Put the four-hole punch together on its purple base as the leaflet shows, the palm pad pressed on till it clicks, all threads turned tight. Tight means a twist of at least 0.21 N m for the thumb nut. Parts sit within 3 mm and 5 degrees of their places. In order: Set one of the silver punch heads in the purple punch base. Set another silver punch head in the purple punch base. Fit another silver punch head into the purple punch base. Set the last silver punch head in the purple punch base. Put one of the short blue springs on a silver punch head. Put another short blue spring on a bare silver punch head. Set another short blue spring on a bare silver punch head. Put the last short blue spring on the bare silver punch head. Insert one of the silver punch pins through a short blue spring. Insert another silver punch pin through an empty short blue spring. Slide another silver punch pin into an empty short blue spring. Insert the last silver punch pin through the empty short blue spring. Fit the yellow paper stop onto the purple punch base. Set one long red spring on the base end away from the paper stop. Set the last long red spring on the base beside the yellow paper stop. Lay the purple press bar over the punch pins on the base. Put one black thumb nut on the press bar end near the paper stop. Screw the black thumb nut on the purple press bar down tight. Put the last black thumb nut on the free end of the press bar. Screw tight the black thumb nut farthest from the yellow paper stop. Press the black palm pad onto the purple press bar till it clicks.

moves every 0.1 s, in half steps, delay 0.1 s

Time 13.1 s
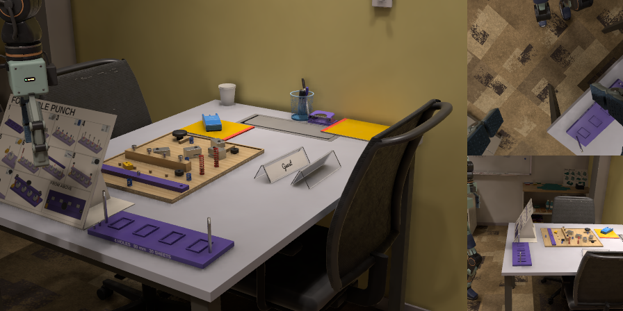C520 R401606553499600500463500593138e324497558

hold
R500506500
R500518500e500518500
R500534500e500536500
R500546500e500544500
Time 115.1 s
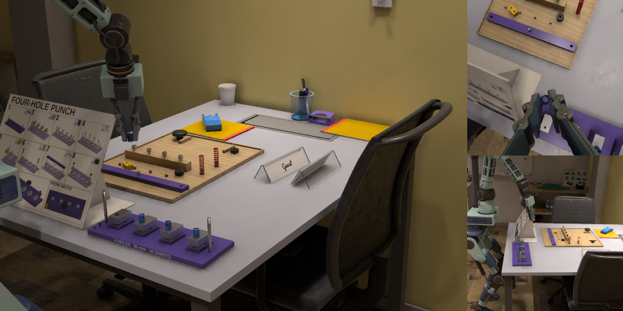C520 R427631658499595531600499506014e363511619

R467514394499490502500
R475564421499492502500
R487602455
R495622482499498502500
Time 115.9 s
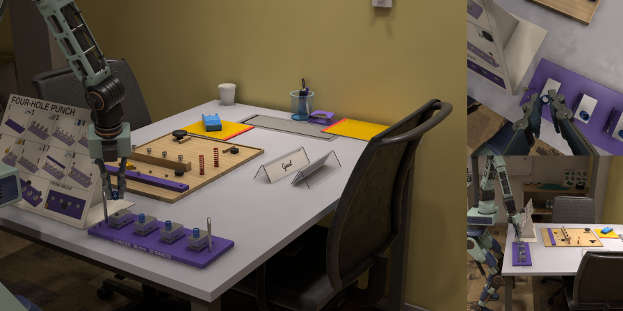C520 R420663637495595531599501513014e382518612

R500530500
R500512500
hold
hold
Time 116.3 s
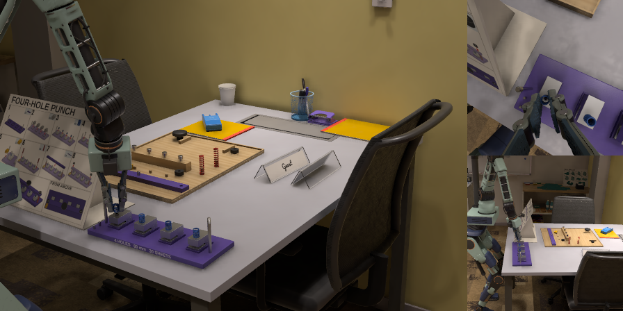C520 R420669637496595531599500513014e389522610

hold
R499504497506500494500
R498510496513500492500
R496512495516500491500
R499508497513500492500
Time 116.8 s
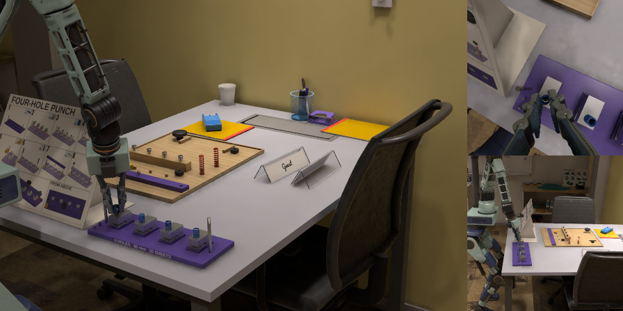C520 R420670637499594535599497513014e390523605

R500506500506500494500
R502506504
R503506507491500506500
R504506505484500509500
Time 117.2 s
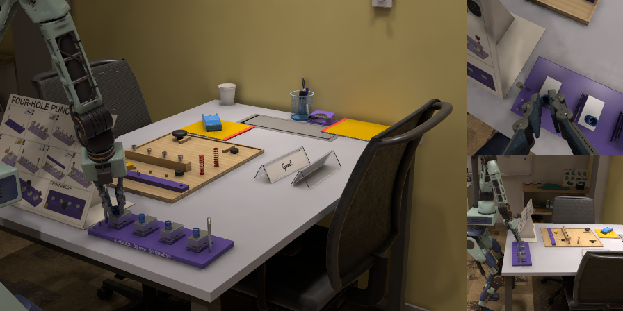C520 R420671637503591541599491513014e391525597

R502502504484500509500
R502504501488500507500
R502504501492500504500
R500504500
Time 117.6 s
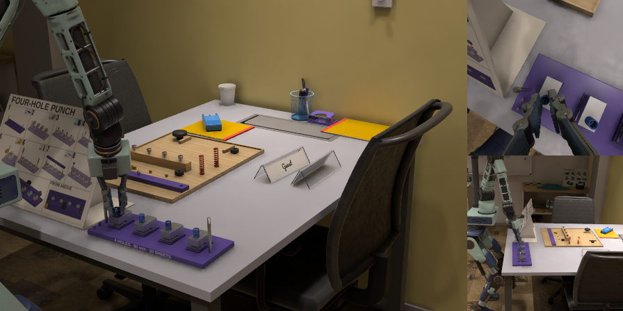C520 R420672637496595532599499513014e392524609

hold
hold
R500500500
hold
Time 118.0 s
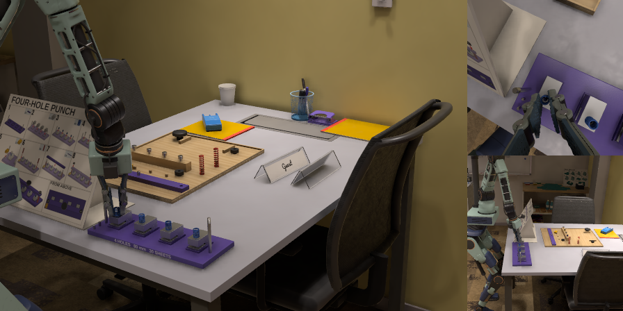C520 R420672637496595530599500513014e392523611

hold
hold
R500500500500500500514
hold
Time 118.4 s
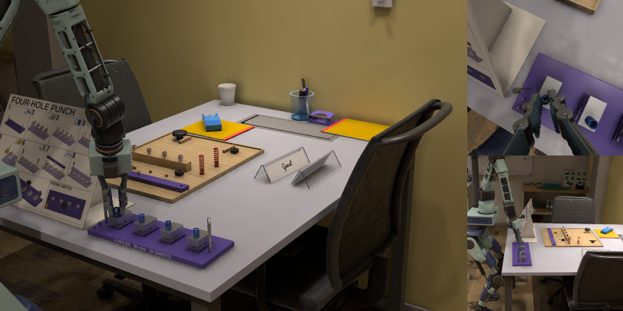C520 R420672637496595530599500513014e392523611

hold
hold
R500492500
R500470500
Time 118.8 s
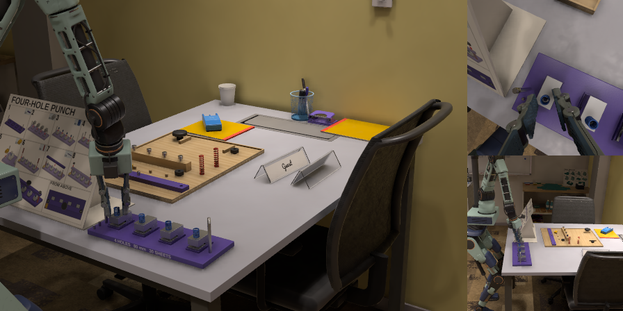C520 R420671637496595530599500513028e392523611

R502440501
R502410504500498500500
R508400524498494499500
R520414564495488497500
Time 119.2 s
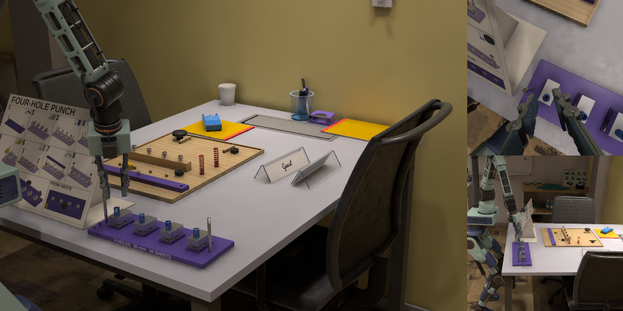C520 R421656638496595530599499514028e380517614

R530448599492482494500
R539482619490480493500
R540504627490478493500
R540516627492476494500
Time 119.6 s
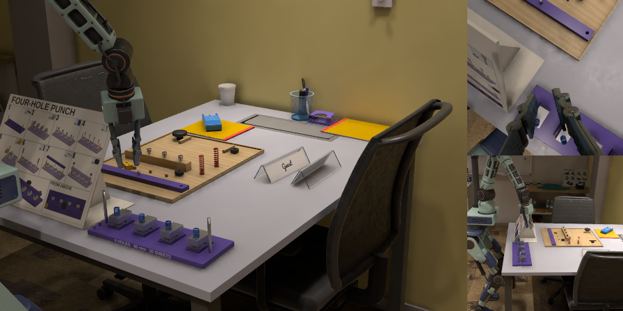C520 R428647660497597523596497527028e372514622

R540518627492476494500
R540518625493478493500e550542569
R539518626493478493500e546548571
R539518622492476494500
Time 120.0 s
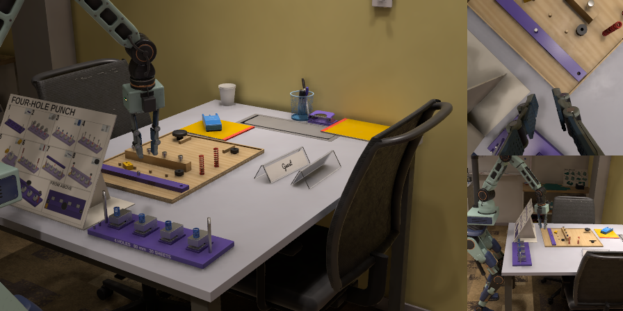C520 R437651687497599514590496544028e384522637

R540520625492476494500
R541520626492476494500
R540520625492476494500
R541520623491478496500
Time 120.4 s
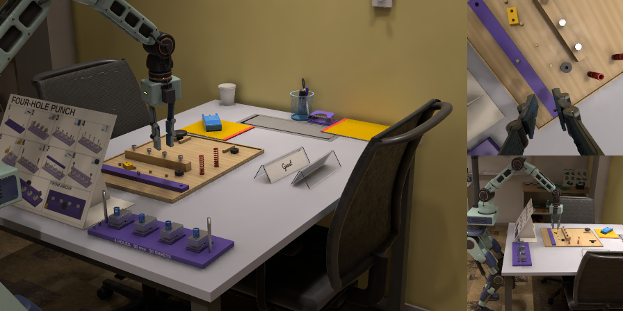C520 R445655714498600506580498560028e392536656

R539528615492478497500
R531544595495482497500
R522554568498488496500
R512550532499494497500
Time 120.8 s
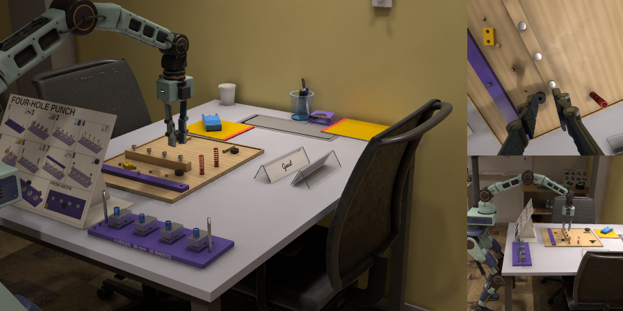C520 R452662737499600499570502571028e398560674

R504534508
R503514499
R501504498
hold
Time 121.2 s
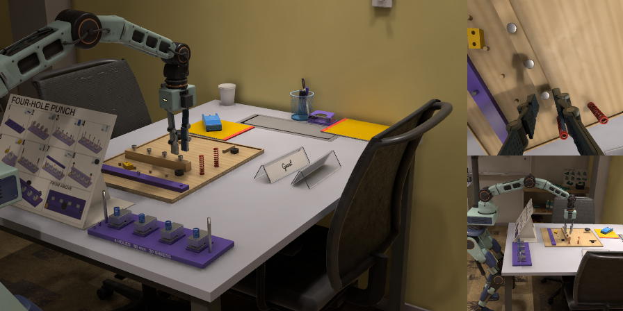C520 R453668739500600499569501572028e399569678

hold
R501512498
R501526498
R501528498
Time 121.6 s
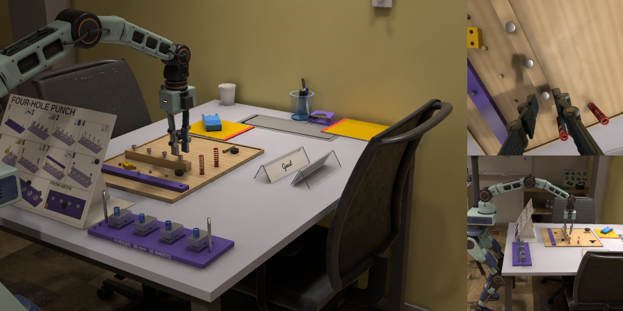C520 R453670739500600499569501572028e399569678

R500518500
R500508500
hold
hold
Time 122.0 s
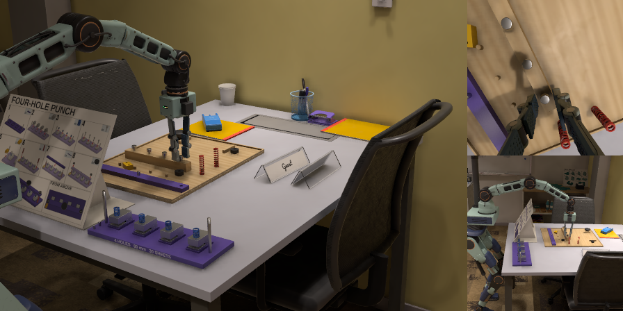C520 R453674739500600499569501572028e400571678

hold
R500500500500500500480
hold
hold
hold
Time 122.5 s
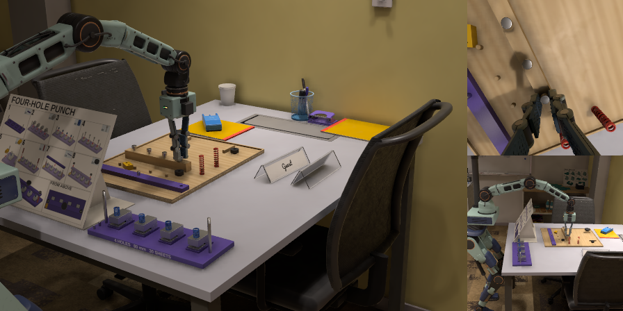C520 R453674739500600499569501572015e400571678

hold
hold
R500486500
R500462500
R503436485
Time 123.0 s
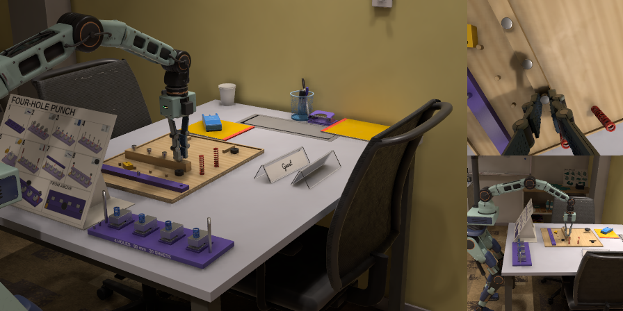C520 R453673739500600499569501572014e400571678

R506420458500498500500
R510430423e499414444
R513458393e503414430
R515484376
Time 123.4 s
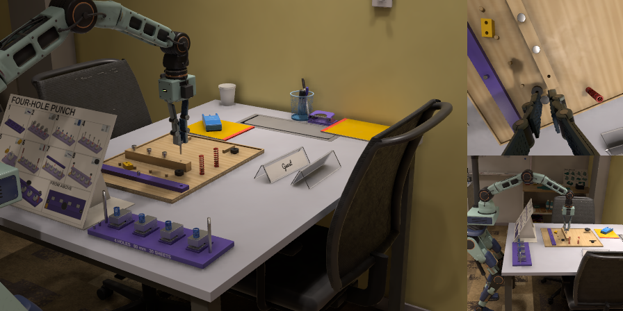C520 R455658730501600500569500573014e399556670

R517492370
R518494368
R518494368
R518496368
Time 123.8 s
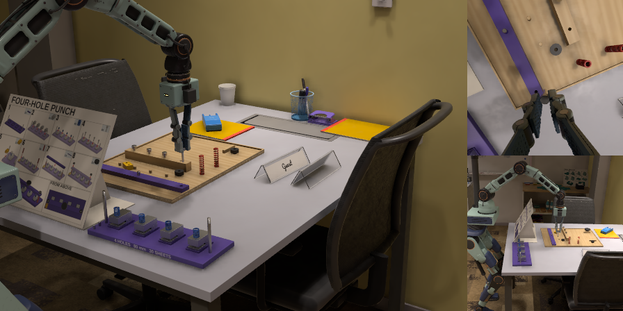C520 R458655702500600500569500573014e399541655

R517496370
R517494370
R517494370499498502500
R517494370
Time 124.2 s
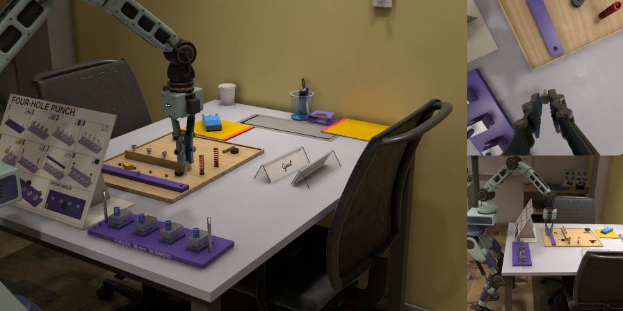C520 R462654673500600500569500573014e399533641

R520494369
R518496368e501488436
R518496368e501492436
R518494368
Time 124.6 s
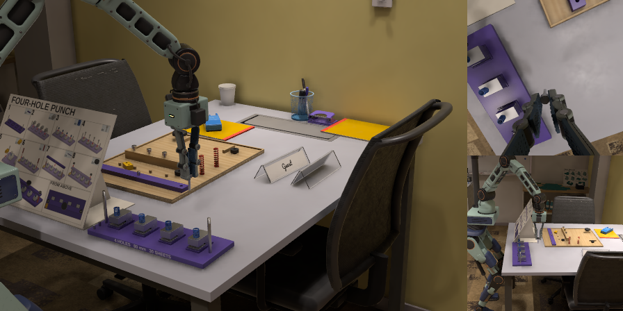C520 R466653645499600500568500573014e399530627

R518494368
R515500376
R515508387498498499500
R511518418
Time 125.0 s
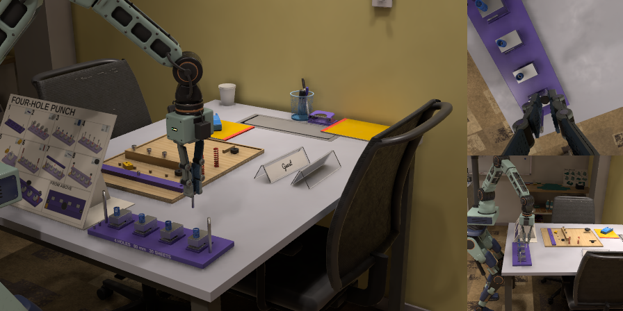C520 R469652616499600501568500573014e400530614

R505528460
R502526494
R499514502
hold
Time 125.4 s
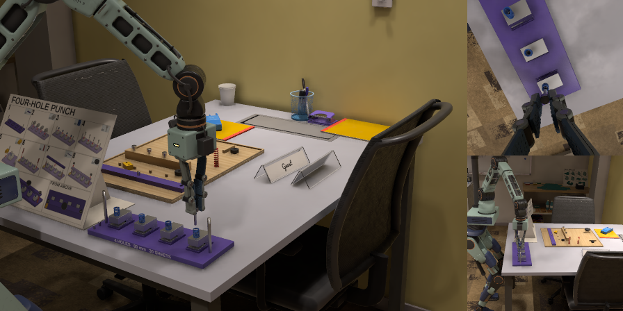C520 R471657605499600500567500574014e403532610

hold
hold
R502502501
R502506501494500498500
R502508501
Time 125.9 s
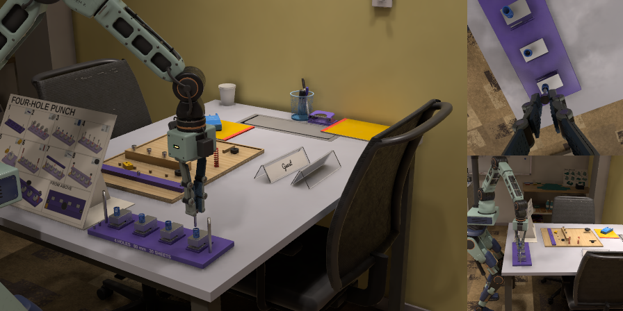C520 R471658605500600500567501574014e403533610

R499510502496500499500
R498510499
R500510500
R500510500
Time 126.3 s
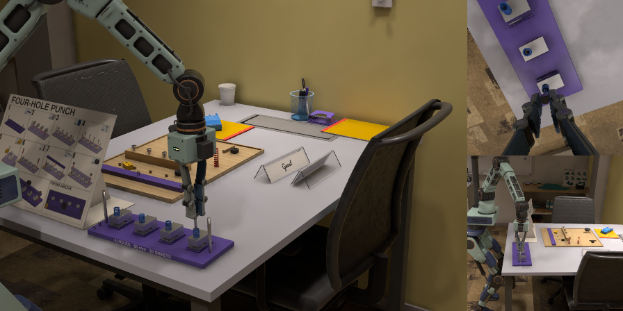C520 R471660606500600496567503574014e404533612

R500512500
R500512500
R500510500
R500510500
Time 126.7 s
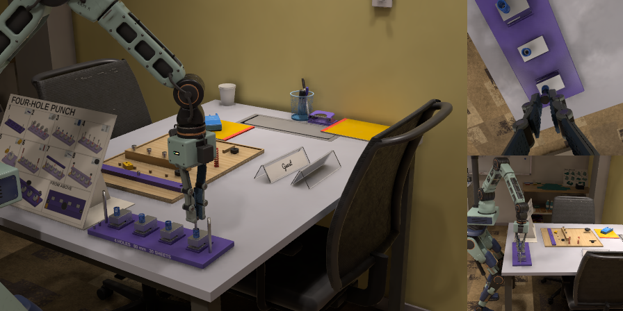C520 R471662606500600496567503574014e405534612

R500510500
R500510500
R500510500
R500512500
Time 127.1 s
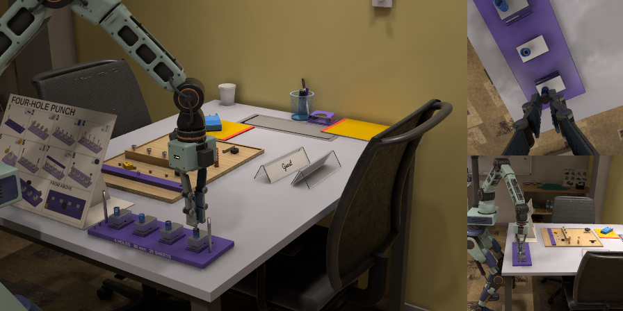C520 R471665606500600496567503574014e406535612

R500512500
R500510500
R500510500
R500508500
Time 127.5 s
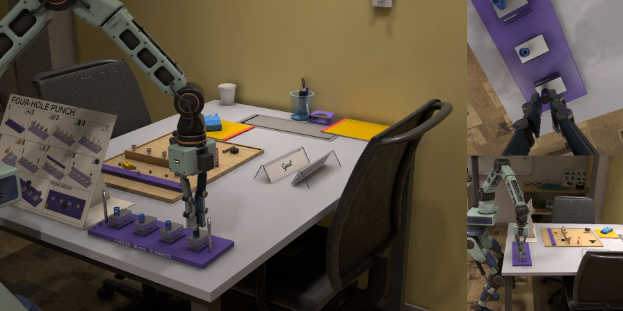C520 R471667606500600496567503574014e408537612

hold
hold
R500502500500500500513
hold
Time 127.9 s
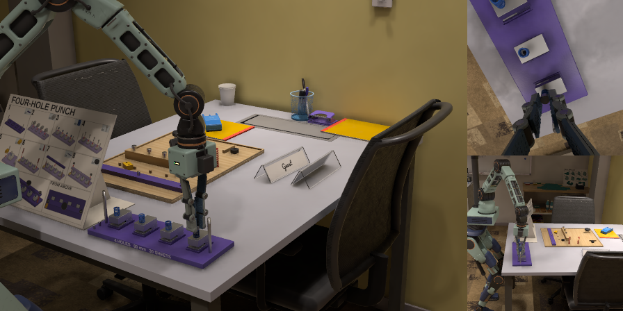C520 R471668606500600496567503574014e408537612

hold
hold
R501486503
R499464504
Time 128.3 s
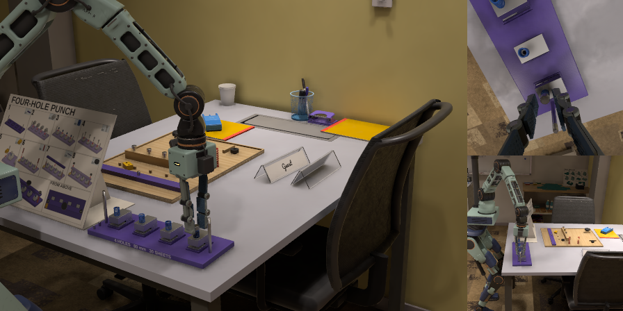C520 R471668605500600496567503574028e408537612

R496448524500498500500
R486446561500496500500
R480460595500494500500e469472532
R475482613502492501500
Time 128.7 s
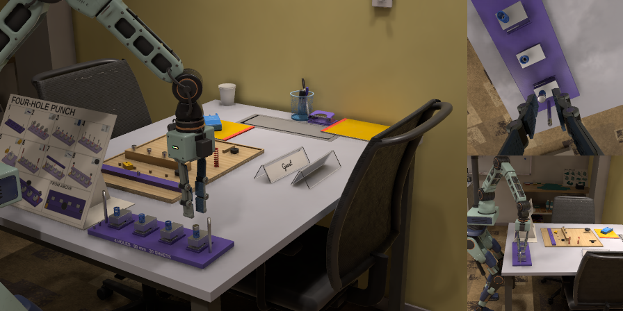C520 R470659612501600496566502575028e403532615

R474500619502492501500
R473508624502492501500
R474506627502492501500
R474506622502492501500
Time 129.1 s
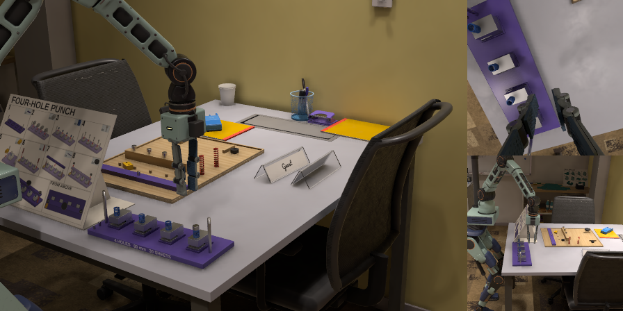C520 R464657638501600497562502579028e399530625

R472506625502492501500
R473506624502492501500
R474506627502492501500
R474506622500492500500
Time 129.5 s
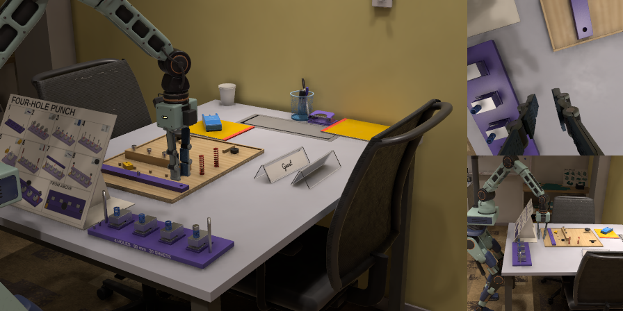C520 R458658665500600498557502582028e398532638

R473506624502492501500
R474506622503492499500e500528550
R474506622503492499500e499530552
R472506623502492501500e497536558
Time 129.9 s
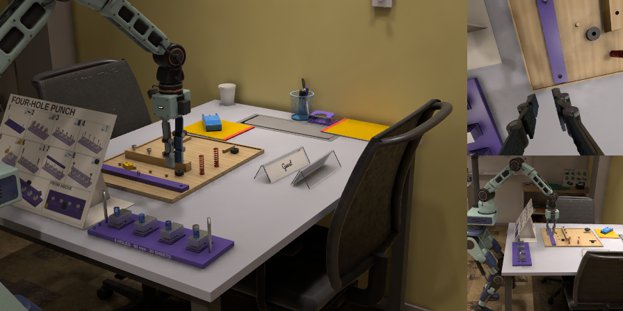C520 R453659692500600498552502586028e397537650

R472508625502492501500e497542563
R473508624503492499500e495548562
R474506622503492499500e494552560
R473506624503490499500e493562565
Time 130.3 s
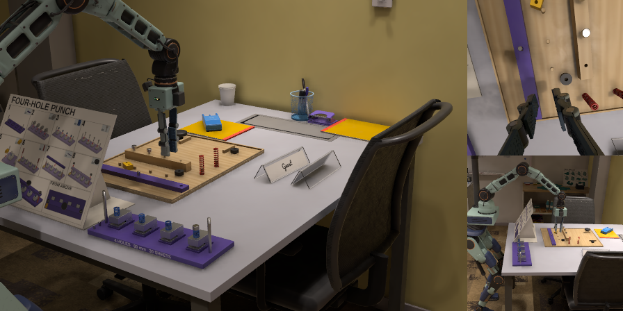C520 R447661719499600498546502589028e397547664

R476512616503492499500e492568562
R479520601503494499500e492572555
R485526569
R493532532501498498500
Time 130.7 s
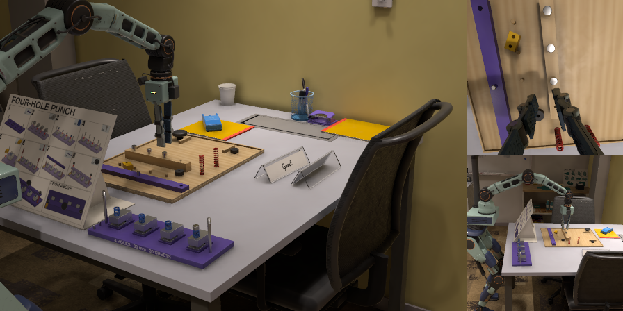C520 R441663744499600498541502591028e395562678

R501524506
R503512499
R501502498
hold
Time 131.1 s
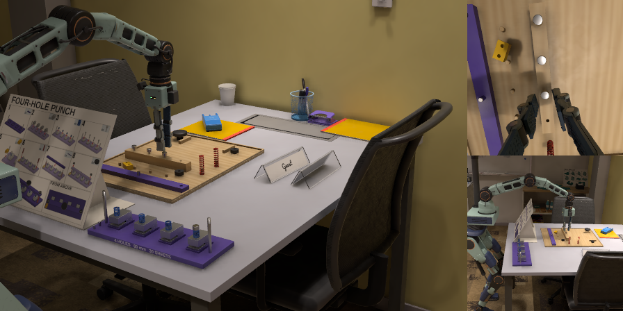C520 R441668748500600499540501592028e395567681

hold
R500514500
R500526500
R500528500
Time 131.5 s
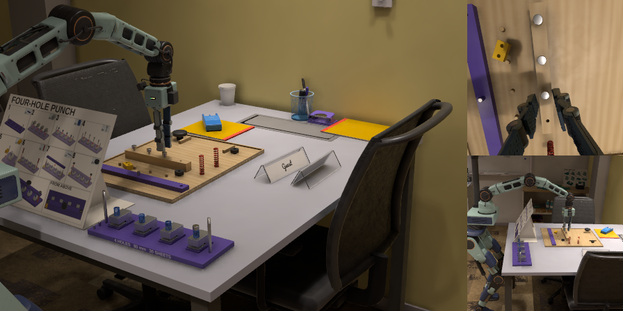C520 R440669748500600499540501592028e395568681

R500516500
R500508500
R500504500
hold
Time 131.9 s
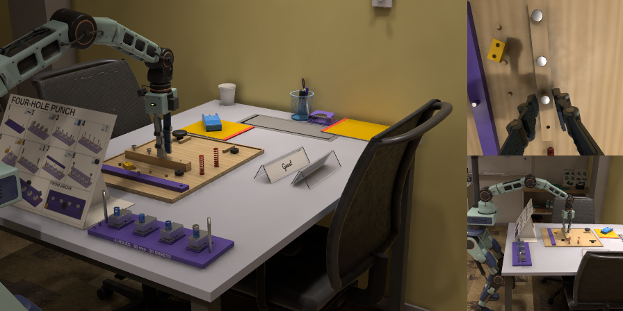C520 R440673748500600499540501592028e395570681

hold
R500500500500500500480
hold
hold
hold
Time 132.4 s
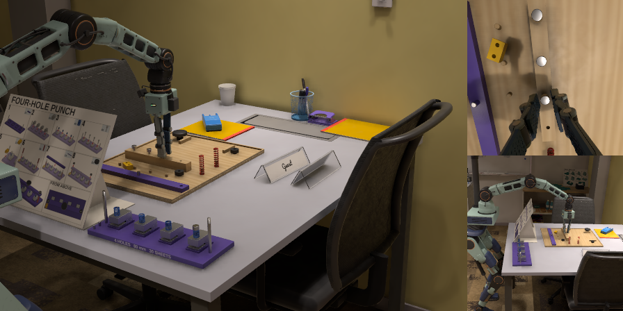C520 R440674748500600499540501592016e395570681

hold
hold
R500486500
R500462500
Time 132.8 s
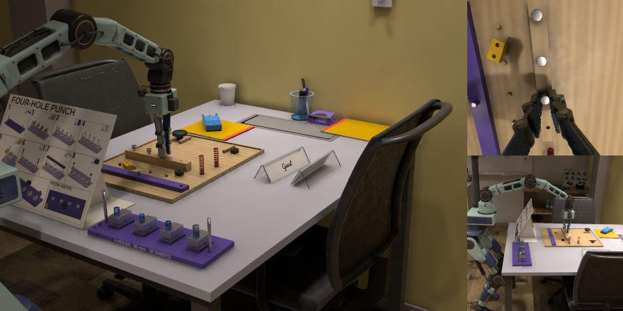C520 R440673748500600499540501592014e395570681

R501438484
R503420459
R508428423
R512456395
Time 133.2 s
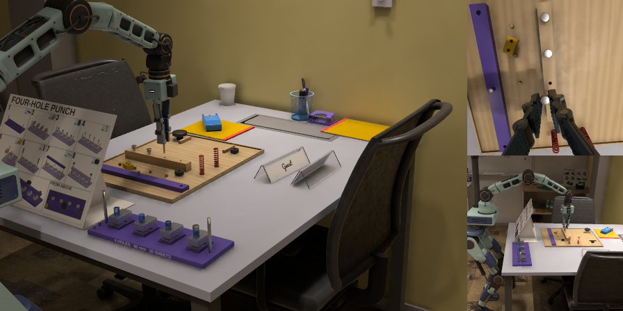C520 R441660742501600500540500592014e394560677

R515484376499498502500
R515492368
R512492369
R513494372e501450426
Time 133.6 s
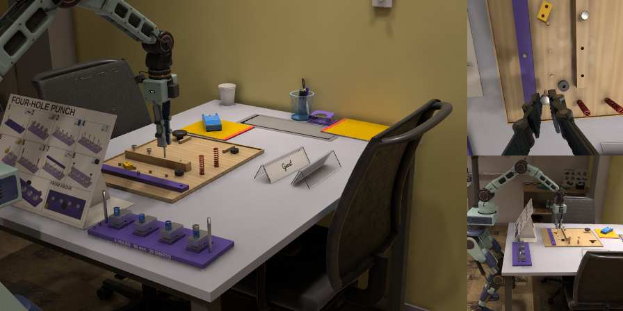C520 R444655715500600500540500592014e394542661

R514496370
R514494370
R512494369
R513494372
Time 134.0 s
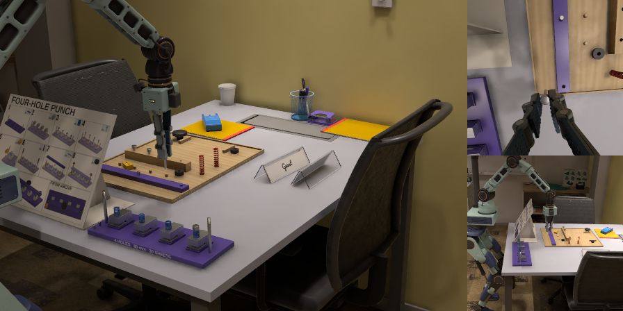C520 R447654687500600500540500592014e393531646

R514496370
R515494368499498502500
R514494370
R512494369
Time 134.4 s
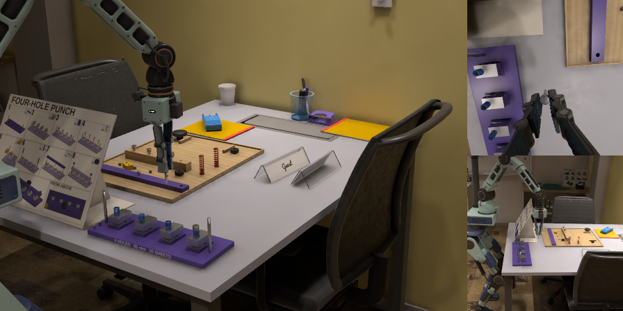C520 R450653658499600500539500592014e391525632

R513496367
R515496368
R512500376
R511506390
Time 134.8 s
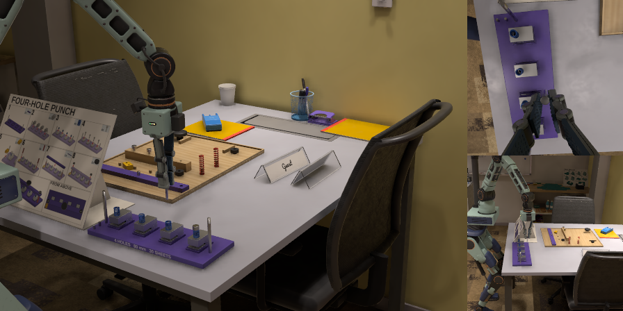C520 R453652630499600500539500592014e390523620

R509518422e513508463
R504528464e518512481
R500526493
R501514503
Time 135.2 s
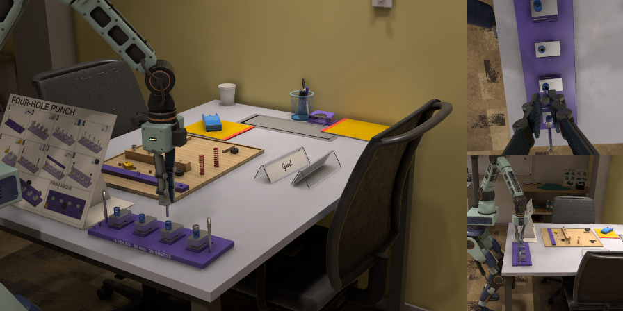C520 R454657616499600500539500592014e393524612

hold
hold
hold
R499500502498500499500
R499504502495500497500
